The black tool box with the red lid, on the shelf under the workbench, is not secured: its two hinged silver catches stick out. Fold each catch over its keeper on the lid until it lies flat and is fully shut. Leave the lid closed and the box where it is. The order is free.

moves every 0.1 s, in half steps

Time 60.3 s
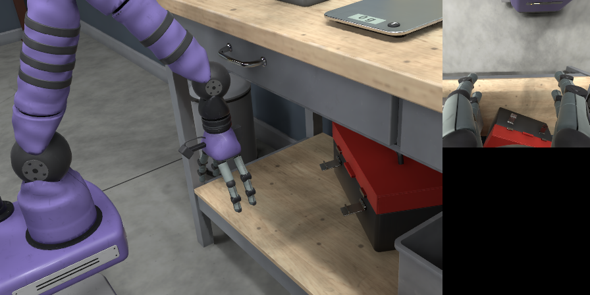C529 R483660489500600500448500586126t518426647i518574647m482574647r482426647e428536480

hold
Rt500508503i500496502m500496502r500504502
Rt500537510i500481507m500481507r500519507
Rt500569507i500458510m500458510r500542510
Rt500590489i500447507m500447507r500553507
Rt500576476i500452502m500452502r500548502
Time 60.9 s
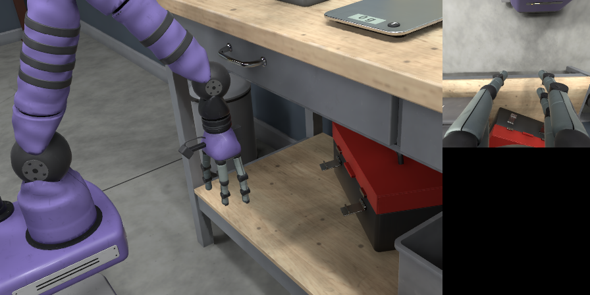C529 R483660489500600500448500586029t518494655i518539657m482539657r482461657e428536480

Rt500544479i500471499m500471499r500529499
Ri500490499m500493500r500507500
Rt499516488i500482497m500498499r500502499
Rt495504495i500471488m500495491r500505491
Rt488490500i500474474m500490474r500510474
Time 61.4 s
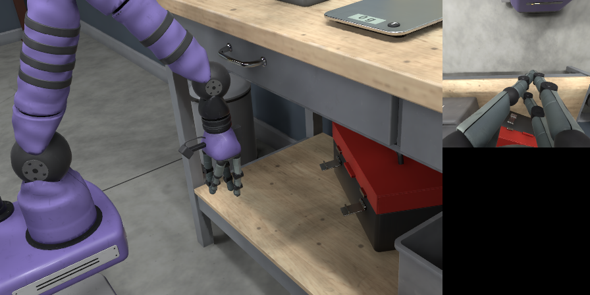C529 R483660489500600500448500586000t517522644i518529657m482510654r482490654e428536480

Rt484479502i500482457m500499459r500501459
Rt487481501i500484459m500503464r500497464
Ri500495473m500505476r500495476
Rt497494500i500505494m500502492r500498492
Ri500504497m500503497r500497497
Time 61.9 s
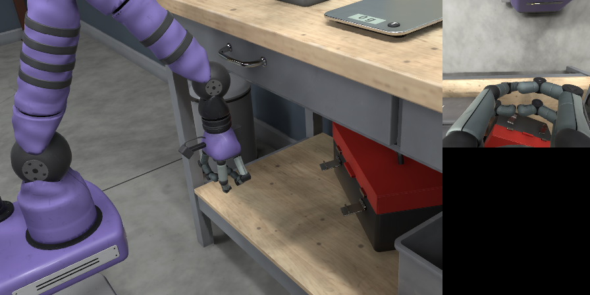C529 R483660489500600500448500586000t501500646i518510612m482510611r482490611e428536480

Rt500500499i500502497m500502498r500498498
R500504500t500501500
R500514500i500499498e500514500
R500528500t500499501m500500499r500500499e498530500
R500540500t500501501i500499499e500540500
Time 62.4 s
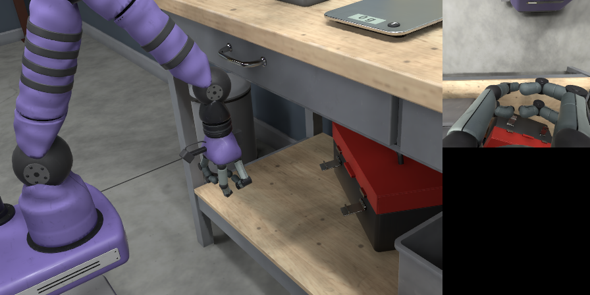C529 R483664489500600500448500586000t500499646i518512609m482511609r482489609e428539480

R500550500e506544501
R500550500e506544499
R500542500e500542500
R500540500e500540500
R500540500e500540500
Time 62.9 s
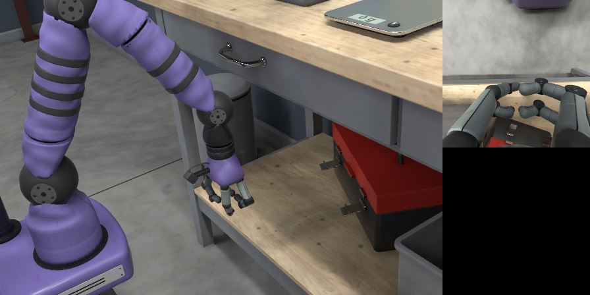C529 R483677489500600500448500586000t500500647i518511608m482511608r482489608e430551480

R500538500e498540500
R500538500e498540500
R500540500e500540500
R500540500e500540500
R500536500e496538498
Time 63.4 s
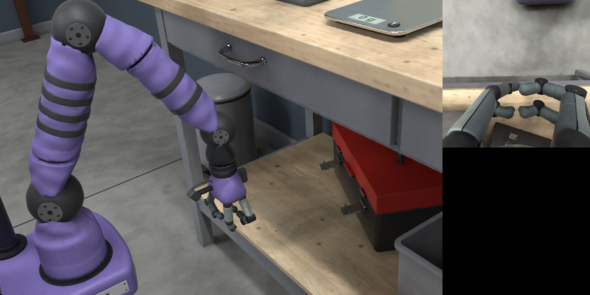C529 R483688489500600500448500586000t500500647i518511608m482511608r482489608e430562480

R500524500e488536499
R500512500e490520499
R500502500
hold
hold
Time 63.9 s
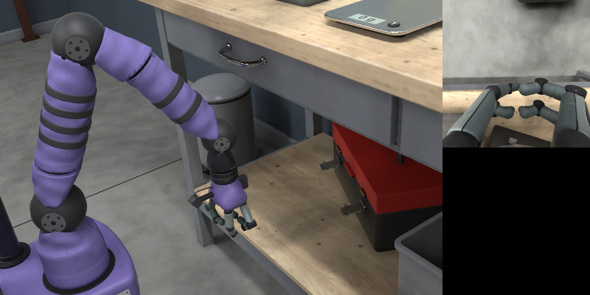C529 R483691489500600500448500586000t500500647i518511608m482511608r482489608e428567480

hold
R507506507502510496500
R516510517503520490500
R522514522505528485500
R527516525507532485500
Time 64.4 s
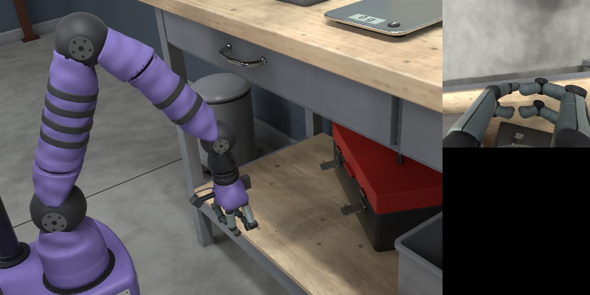C529 R486693492507600502460501592000t500500647i518511608m482511608r482489608e429567481

R529516527509534485500
R529516525508534483500
R529516525510532483500
R529516525510532483500
R531516525513534485500
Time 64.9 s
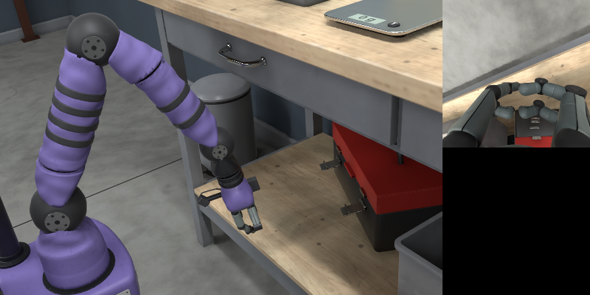C529 R495698499523597505491496600000t500500647i518511608m482511608r482489608e433569486

R531516527515534484500
R531516525515532484500
R531516525515532486500
R532516523517532486500
R530516523517530484500
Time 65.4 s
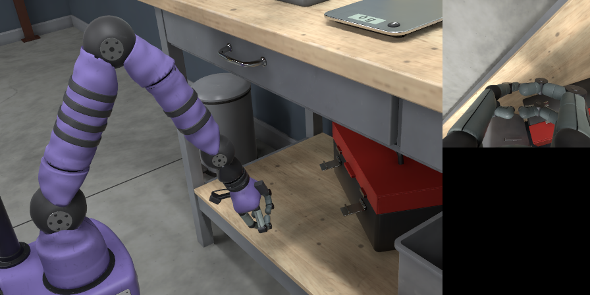C529 R504702507538592510521481596000t500500647i518511608m482511608r482489608e439573490

R530516521519530484500
R532516523521530486500
R534516523521530488500
R532514523521528488500
R534514521523528486500
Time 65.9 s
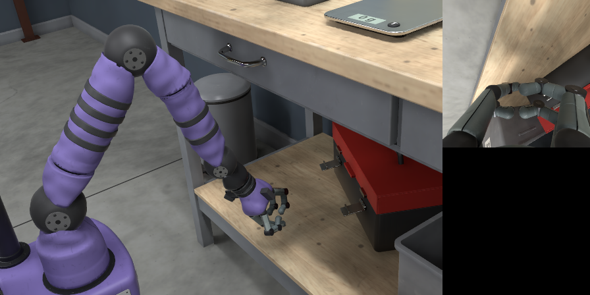C529 R514707513552584513543461581000t500500647i518511608m482511608r482489608e448579490

R534514521525528485500
R534514521525526487500
R536514518525526487500e544534479
R536516518527526487500
R536516518527524487500
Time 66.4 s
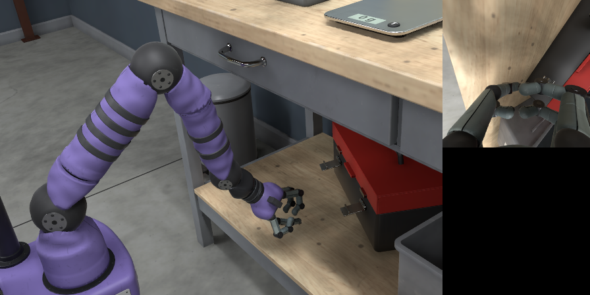C529 R524710518566574516556438555000t500500647i518511608m482511608r482489608e460587486

R536514518527524489500
R538514516529524489500
R536514515529522489500
R536512515529520489500
R529510513525516489500
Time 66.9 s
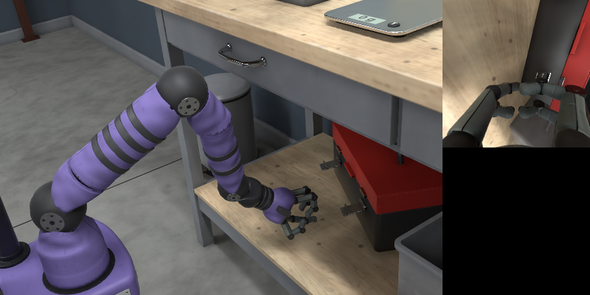C529 R535714523576562519557422524000t500500647i518511608m482511608r482489608e470599481

R521508508517512492500
R511502505
R504500500
R500500500502500500500
hold
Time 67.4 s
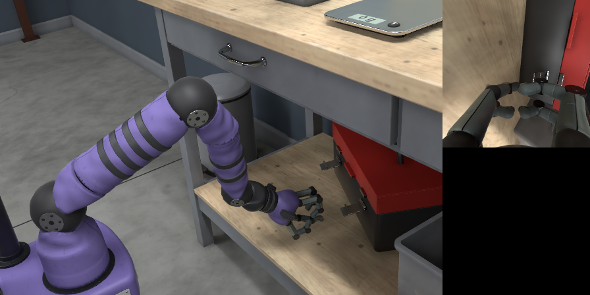C529 R538715524579557520556418514000t500500647i518511608m482511608r482489608e473603480

hold
R528504501
R555508503e514522495
R562508502
R560502502
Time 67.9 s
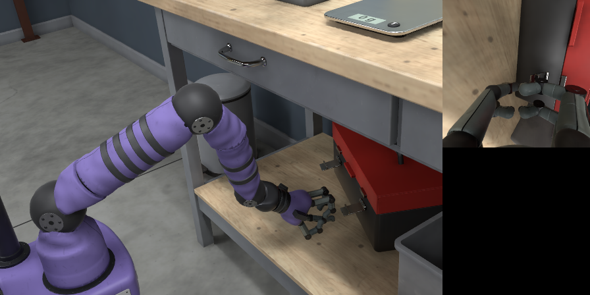C529 R547716525579558520556418513000t500500647i518511608m482511608r482489608e475607479

R551496505
R536488502500498498500
R514472501501498490500
R494458499504500480500
R492450499508500475500
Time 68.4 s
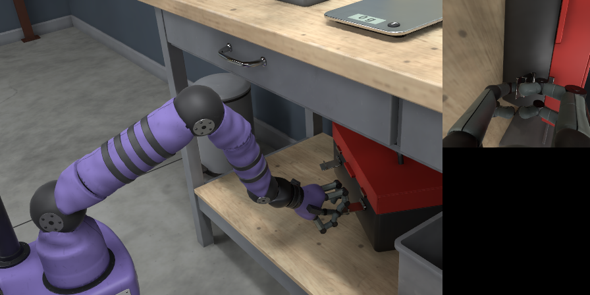C529 R554711525583551521549414513000t500499647i518511608m482511608r482489608e475607479

R502450500508500475500
R512456501506500477500
R520462502504500480500e503506490
R526470501504500483500
R526478501503500490500
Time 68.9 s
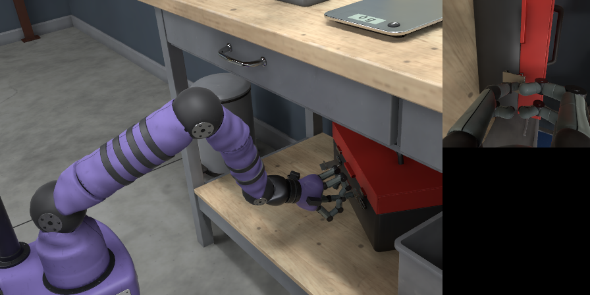C529 R558699526592533523532405508000t500499647i518511608m482511608r482489608e475608476

R520486502501500494500
R514494501502500496500
R506498499
hold
R504498500
hold
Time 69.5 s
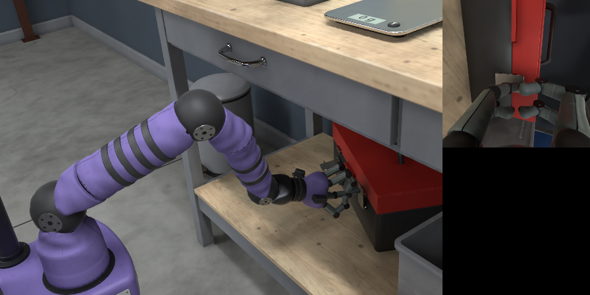C529 R561697526593529524529404507000t500500647i518511608m482511608r482489608e476608476

R498500500
R477502510498500502500
R454508525498500504500
R440514544499500506500
R436520561499500508500e498500542
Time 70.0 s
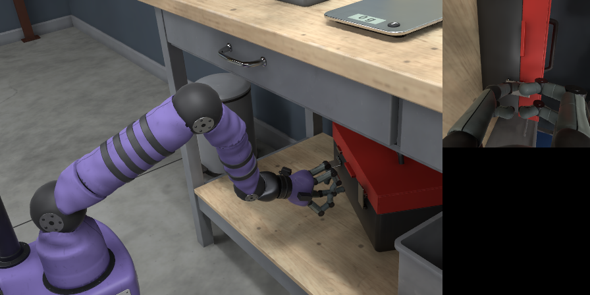C529 R551700533591533523532406508000t500500647i518511608m482511608r482489608e475607480

R439522572497500508500e499506552
R447526578497500508500e500512560
R454526583499500508500e500518562
R462526586499502508500e500522562
R467528590497502508500e498526564
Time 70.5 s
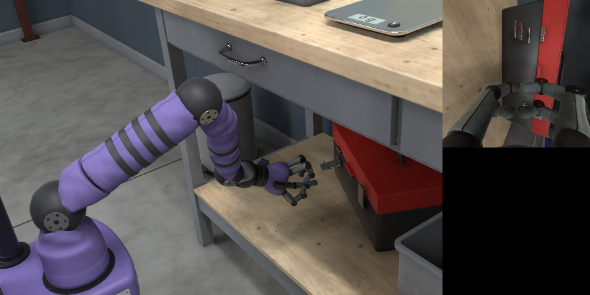C529 R538707555589540522539409510000t500500647i518511608m482511608r482489608e475611496

R473526591497500508500
R479526591499500508500
R483526588499500506500
R489522571499500506500
R495514551
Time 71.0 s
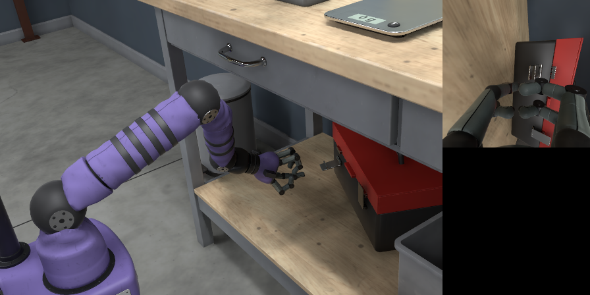C529 R533714578586546521545411511000t500500647i518511608m482511608r482489608e473619513

R499506526500498502500
R499502508
hold
R500500500
R504500500
R530506503e509516493
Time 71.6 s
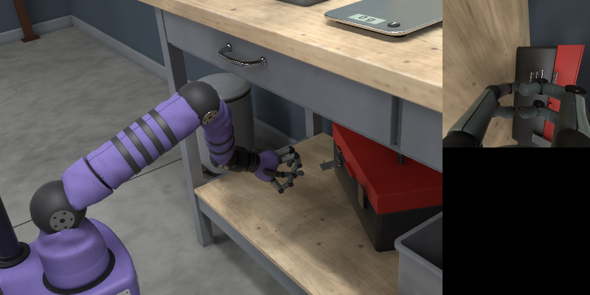C529 R533715580586547522545412511000t500500647i518511608m482511608r482489608e473620515

R557510504e513526493
R565508504e512524495
R561502504500500500500e510522497
R551496503e508516495
R534490503
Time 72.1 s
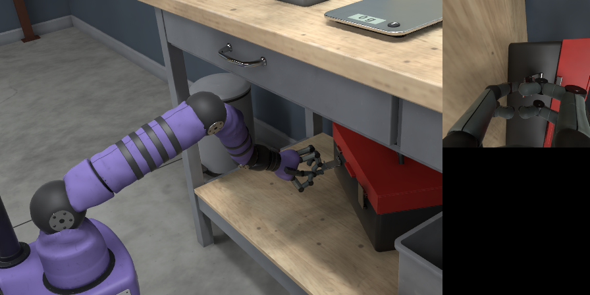C529 R549716581586547521546412512000t500500647i518511608m482511608r482489608e475627514

R512472501503500490500
R494456499504500481500
R492450499506500477500
R502452500508500477500
R514456501506500477500
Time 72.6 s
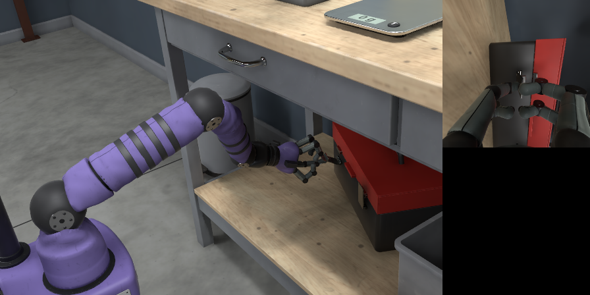C529 R550705581592532523531405508000t500499647i518511608m482511608r482489608e474623514

R522460502504500481500
R526470501503500486500
R526478501503500490500
R520486502501500494500
R514492501502500496500
